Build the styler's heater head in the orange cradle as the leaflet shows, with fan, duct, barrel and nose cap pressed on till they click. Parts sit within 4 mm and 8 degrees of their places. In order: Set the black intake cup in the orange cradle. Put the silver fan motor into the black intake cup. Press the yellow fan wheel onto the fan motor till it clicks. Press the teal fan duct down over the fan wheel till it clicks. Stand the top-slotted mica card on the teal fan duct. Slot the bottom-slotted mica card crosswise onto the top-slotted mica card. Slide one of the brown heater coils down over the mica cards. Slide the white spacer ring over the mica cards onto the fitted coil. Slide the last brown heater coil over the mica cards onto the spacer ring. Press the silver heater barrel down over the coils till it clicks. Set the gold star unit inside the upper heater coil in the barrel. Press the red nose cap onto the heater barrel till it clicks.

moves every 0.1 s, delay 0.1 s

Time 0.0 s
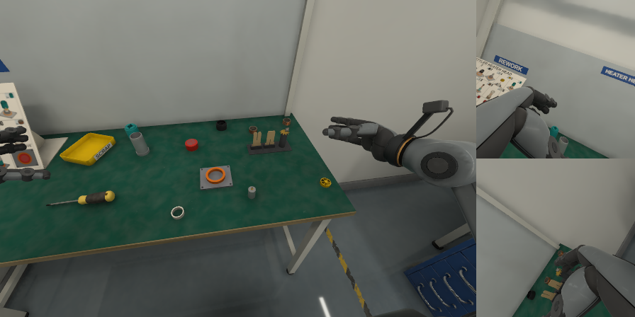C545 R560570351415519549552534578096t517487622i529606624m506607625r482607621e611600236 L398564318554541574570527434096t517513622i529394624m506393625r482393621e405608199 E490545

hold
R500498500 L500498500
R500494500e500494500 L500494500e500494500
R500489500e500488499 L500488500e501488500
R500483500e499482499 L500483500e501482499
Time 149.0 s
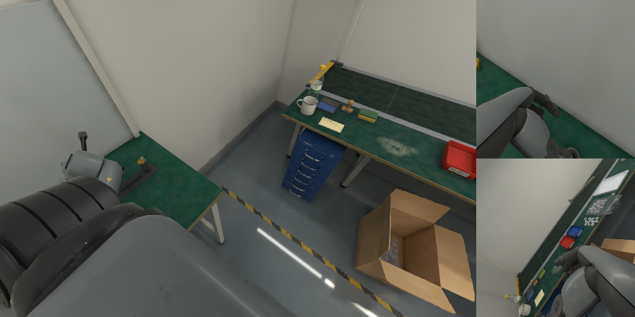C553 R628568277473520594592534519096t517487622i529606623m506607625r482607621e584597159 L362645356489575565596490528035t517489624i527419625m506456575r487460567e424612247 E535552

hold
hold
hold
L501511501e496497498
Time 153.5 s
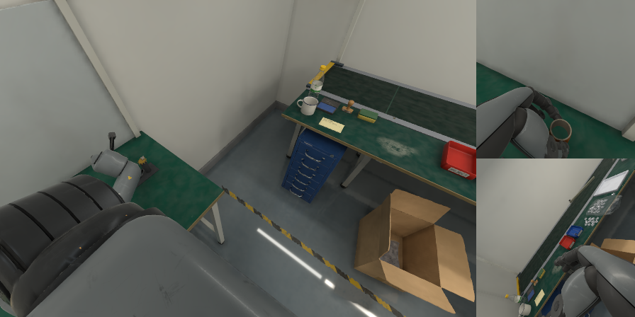C552 R628568277473519594592534519096t517487622i529606623m506607625r482607621e584597159 L378651373502574567599492506018t517478623i525431625m506455564r487458557e421612255 E535552

L539457512500516500500t502481495i498519494r500499500e487490494
L543464510500517501500t503479495i498521493e488491495
L547474507501518501500t504477494i498523492e490492493
L553486504501520500500e493493491
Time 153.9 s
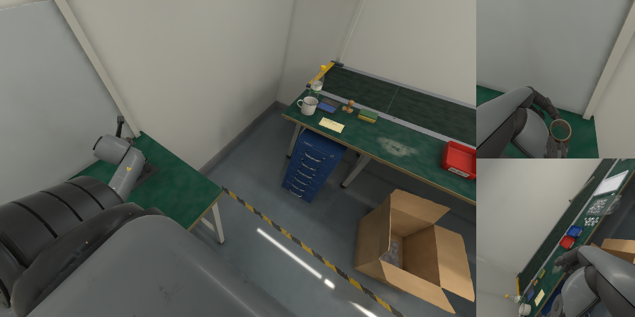C552 R628568277473519594592534519096t517487622i529606623m506607625r482607621e584597159 L397636377518574565598493481018t516477623i525432625m506455563r486457556e416609252 E535552

L557494502501522500500e494493491
L558498500502523500500e494494492
L557500500502522500500e493494495
L546500500501518500500
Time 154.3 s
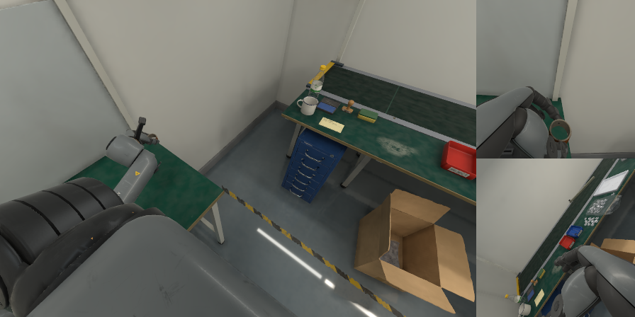C552 R628568277473519594592534519096t517487622i529606623m506607625r482607621e584597159 L423634378537573557587494451018t515478623i525432625m506455563r486457556e414606249 E535552

L534500500501514500500
L518501500
L505500500500502500500t505483496i498516495
L500500500t505490498i499510497
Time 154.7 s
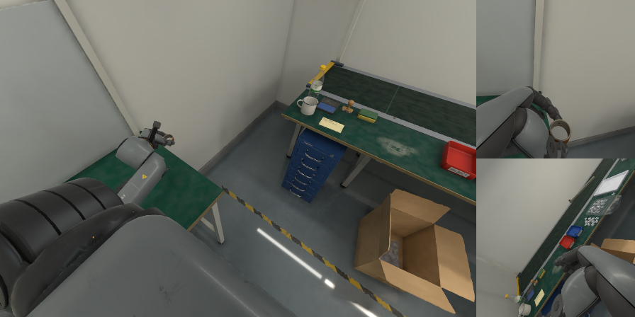C552 R628568277473519594592534519096t517487622i529606623m506607625r482607621e584597159 L432634378544573553580495440018t516478623i525432625m506455563r486457556e413605249 E535552

hold
Lt503489498
B500500503
B500500509
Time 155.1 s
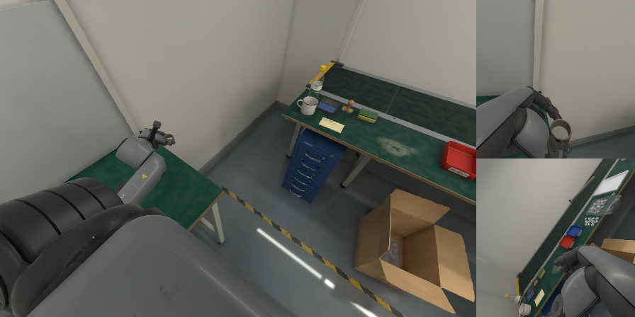C552 R628568277473519594592534519096t517487622i529606623m506607625r482607621e584597159 L432634378544573552580495440019t518478623i525431625m506455563r486457556e413605249 E535552

B500500518
B500500526
R499499501 L499500500 B500500533
B500500539
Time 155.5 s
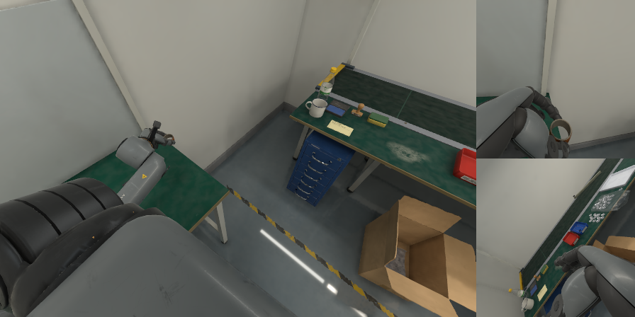C552 R628568277473519594592534519096t517487622i529606623m506607625r482607621e584597159 L432634378544573552580495440019t518478623i525431625m506455563r486457556e413605249 E535552

R500500501 L499500500 B500500545
B500500551
L499500499 B500500557
R499500501 B500500562
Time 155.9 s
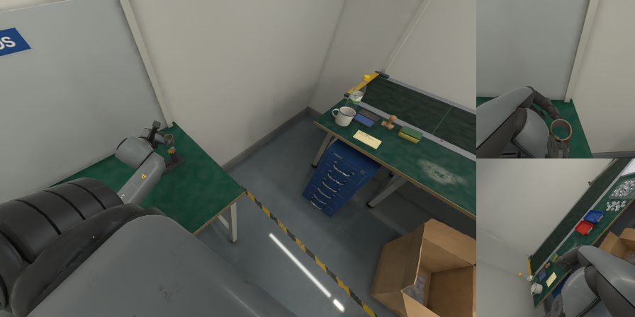C552 R628568277473519594592534519096t517487622i529606623m506607625r482607621e584597160 L432634377544573552580495440019t518478623i525431625m506455563r486457556e412605249 E535552

L499500500 B500500566
B500500570
Lt501489498 B500500575
B500500579
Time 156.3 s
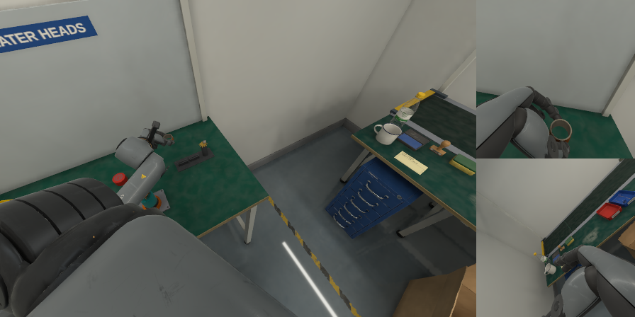C552 R628568278473519594592534519096t517487622i529606623m506607625r482607621e584597160 L432634377544573552580495440019t518478623i525431625m506455563r486457556e412605249 E535552

B500500581
L499500499 B500500583
B500500584
B500500586
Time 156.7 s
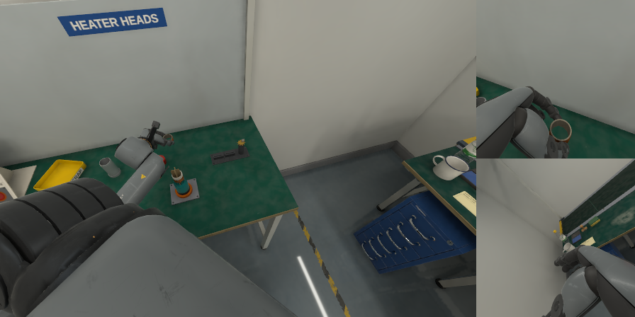C552 R628568278473519594592534519096t517487622i529606623m506607625r482607621e584597160 L432634377544573552580495440019t517478623i525432625m506455563r486457556e412605249 E535552

B500500586
B500500586
B500500584
B500500583
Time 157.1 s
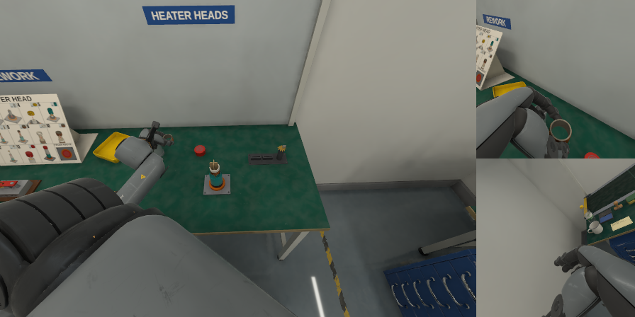C552 R628568278473519594592534519096t517487622i529606623m506607625r482607621e584597160 L432634377544573552580495440019t517478623i525432625m506455563r486457556e412605249 E535552

B500500580
B500500577
B500500574
B500500570
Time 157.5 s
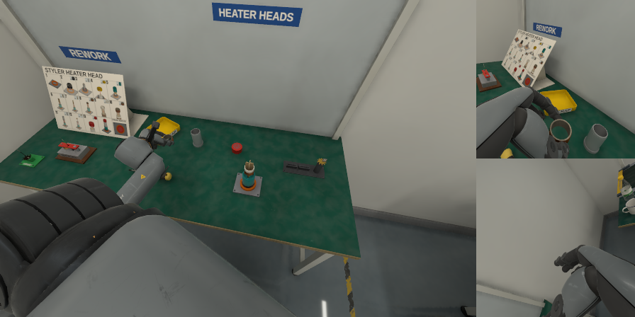C552 R628568278473519594592534519096t517487622i529606623m506607625r482607621e584597160 L432634377544573552580495440019t517478623i525432625m506455563r486457556e412605249 E535552

B500500565
L501500501 B500500559
B500500554
B500500549
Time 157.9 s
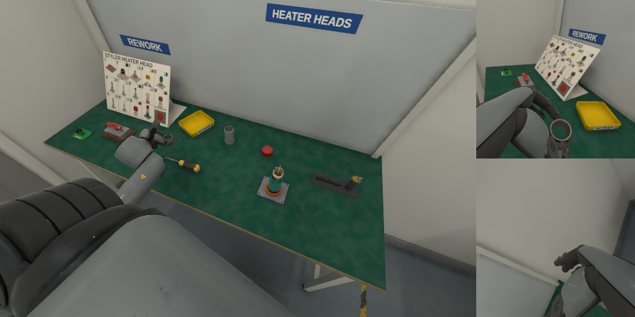C552 R628568278473519594592534519096t517487622i529606623m506607625r482607621e584597160 L432634378544573552580495440019t517478623i525432625m506455563r486457556e413605249 E535552

B500500543
R500500499 B500500535
B500500528
L501499500 B500500522
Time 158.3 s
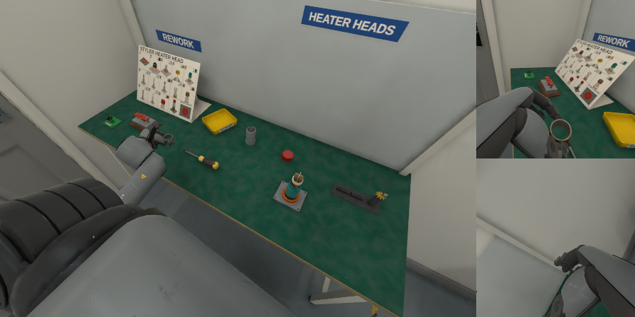C552 R628568277473519594592534519096t517487622i529606623m506607625r482607621e584597159 L432634378544573552580495440019t517478623i525432625m506455563r486457556e413605249 E535552

R501500499 B500500516
R501500499 L502500500 B500500508
hold
hold
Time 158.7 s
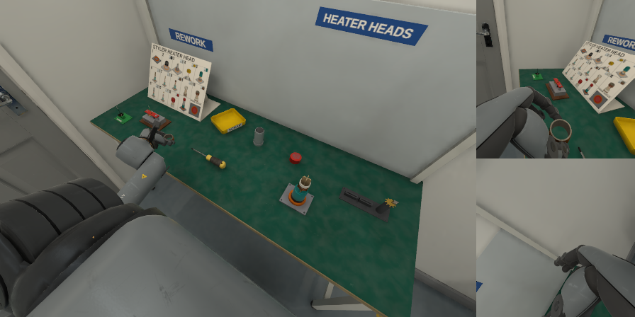C552 R628568277473519594592534519096t517487622i529606623m506607625r482607621e584597159 L432634378544573552580495440019t517478623i525432625m506455563r486457556e413605249 E535552

hold
hold
hold
L515496502500504500500
L531492504500508500500
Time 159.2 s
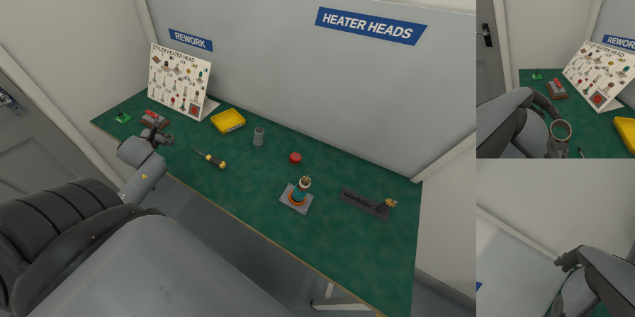C552 R628568277473519594592534519096t517487622i529606623m506607625r482607621e584597159 L433634378544573552580495440019t517478623i525432625m506455563r486457556e413606250 E535552

L545493506499512500500
L554497506499515500500e496501523
L558499505499516500500e498502524
L559500502499516500500t502488498i499512497e501503525
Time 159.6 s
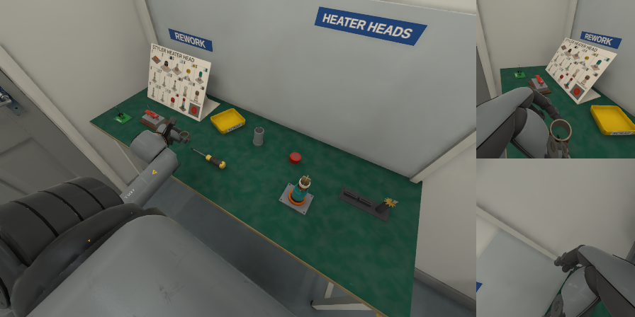C552 R628568277473519594592534519096t517487622i529606623m506607625r482607621e584597159 L454632380553574542567494426019t517478623i525432625m506455563r486457556e412607259 E535552

L560500497499516500500t502485497i499514496e502503524
L560500493499517500500t502483496i499516495e503503523
L560499490499517499500t502481496i498518495e505503523
L559499488499517499500t503478495i498520494e507504523
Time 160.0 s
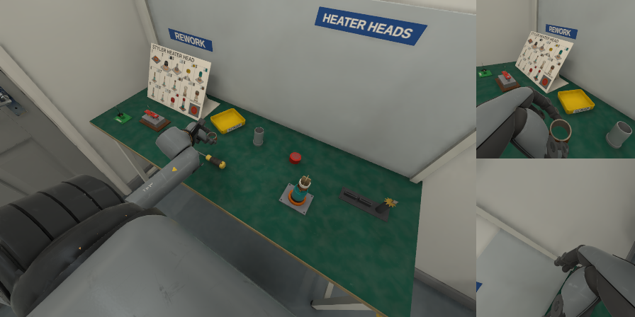C552 R628568277473519594592534519096t517487622i529606623m506607625r482607621e584597159 L480632378561574527547493412018t516478623i525432624m506455563r486457556e414608269 E535552

L558500484499517500500t504476494i498522492e508504522
L557500480499516500500t505477494i498523492e509503521
L556499477500516500500
L555499474499517500500
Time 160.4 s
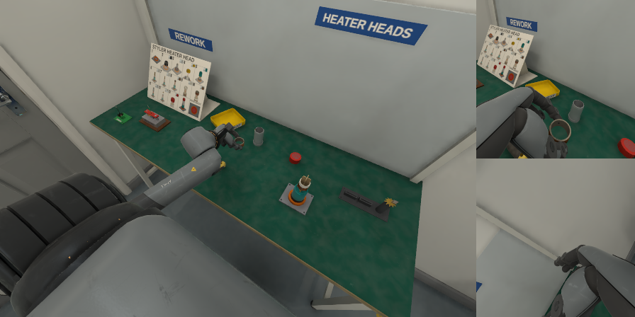C552 R628568277473520594592534519096t517487622i529606623m506607625r482607621e584597159 L506632370566575511525492403017t515477623i525432625m506455563r486457556e418610278 E535552

L553500470499517500500
L551500467499516500500e513504516
L549499464499516500500e513503516
L546499464499516500500
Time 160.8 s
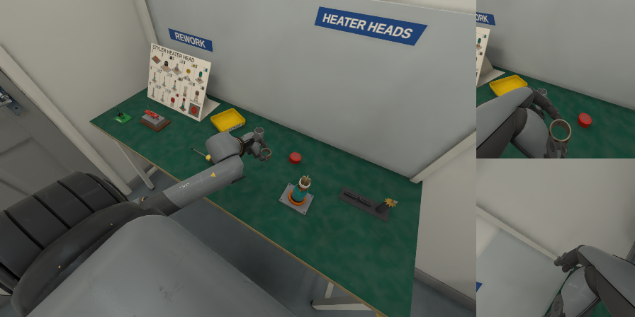C552 R628568277473519594592534519096t517487622i529606623m506607625r482607621e584597159 L529632356566575494500491400017t515477623i525432625m506455563r486457556e424612286 E535552

L537499470499513500500
L526500478500510500500
L513500488
Lt506484497i499517495
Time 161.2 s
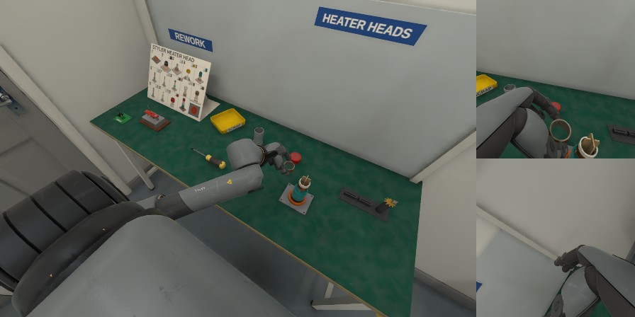C552 R628568277473519594592534519096t517487622i529606623m506607625r482607621e584597159 L543632344563575482483491402017t515477623i525432625m506455563r486457556e429614289 E535552

L500499500t506490498i499511497
Lt505490498
Lt503489498
Lt501488498
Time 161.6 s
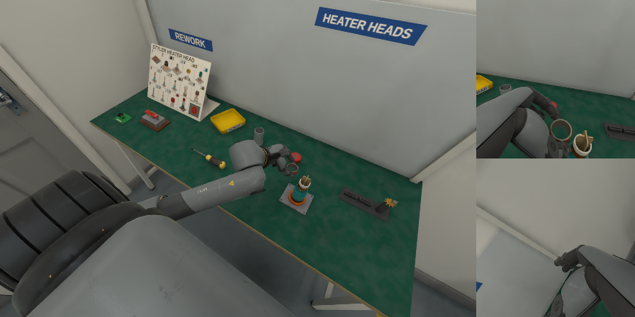C552 R628568277473519594592534519096t517487622i529606623m506607625r482607621e584597159 L544632344563575482483491402019t518479624i525432625m506455563r486457556e430614289 E535552

L499500501
hold
hold
hold
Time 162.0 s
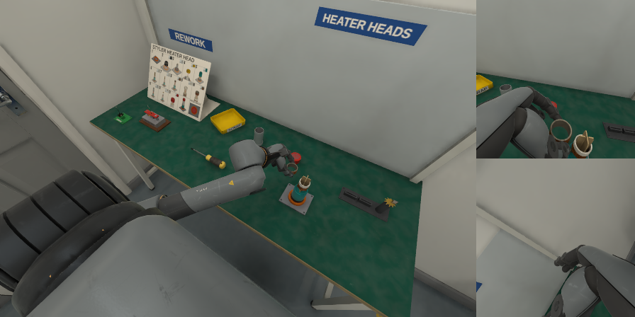C552 R628568277473519594592534519096t517487622i529606623m506607625r482607621e584597159 L544632344563575482483491402019t517479624i525432625m506455563r486457556e429614289 E535552

L514502495499501500500
L528503491499500501500
L533504490
L529506490500500502500e524506505
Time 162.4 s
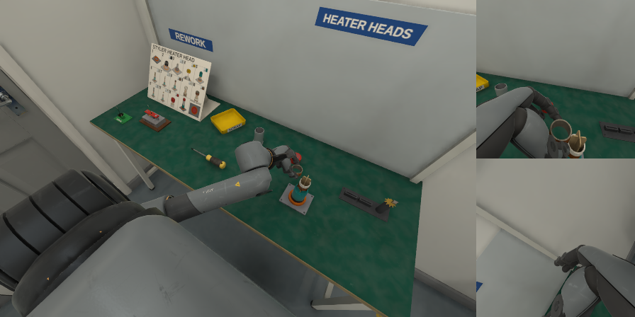C552 R628568277473519594592534519096t517487622i529606623m506607625r482607621e584597159 L551633342563575481483490402019t517479624i525432625m506455563r486457556e438616290 E535552

L517508494
L505509498
L500508499
L499507500
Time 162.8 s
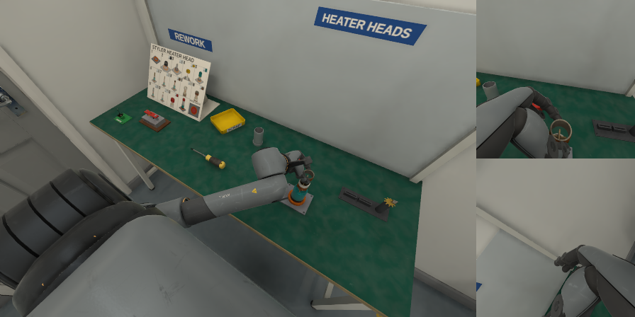C552 R628568277473519594592534519096t517487622i529606623m506607625r482607621e584597159 L557637340562576481483489402019t517479624i525432625m506455563r486457556e441617290 E535552

hold
hold
hold
hold
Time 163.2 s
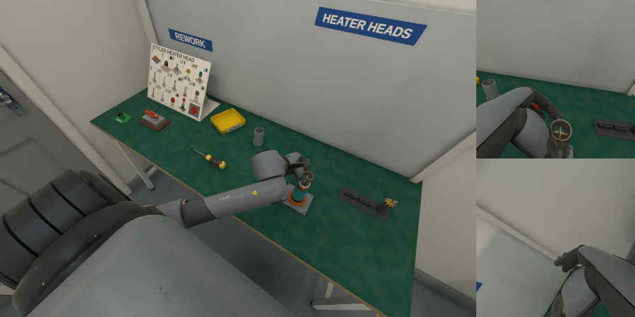C552 R628568277473519594592534519096t517487622i529606623m506607625r482607621e584597159 L557638340562576481483489402019t517479624i525432625m506455563r486457556e441617290 E535552

L499504500
L500509499
L500512499
L500511500
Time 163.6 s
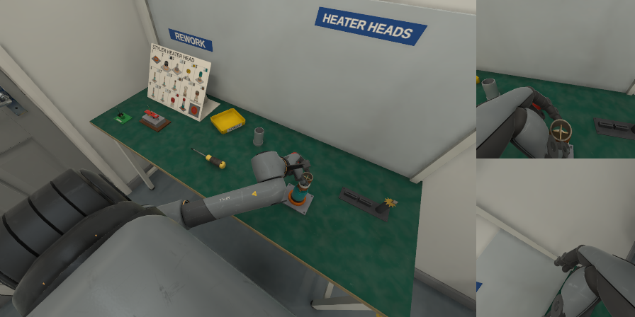C552 R628568277473519594592534519096t517487622i529606623m506607625r482607621e584597159 L557640339562576481483489402019t517479624i525432625m506455563r486457556e441618289 E535552

L500506500
hold
hold
Lt501491498i499508498
Lt501497500i500503500
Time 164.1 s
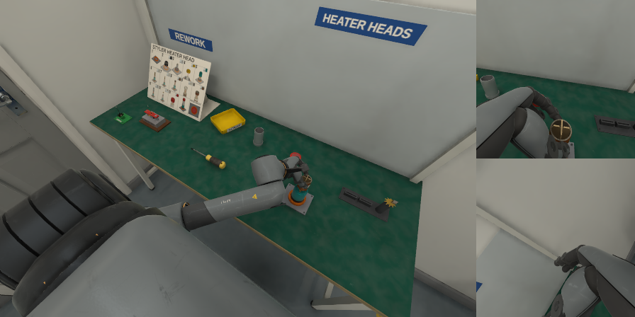C552 R628568277473519594592534519096t517487622i529606623m506607625r482607621e584597159 L557643339562576481483489402019t517479624i525432625m506455563r486457556e441618288 E535552

Lt500501500i500499500
Lt500501500i500499500
Lt500502500i500498500
Lt500502500i500498500
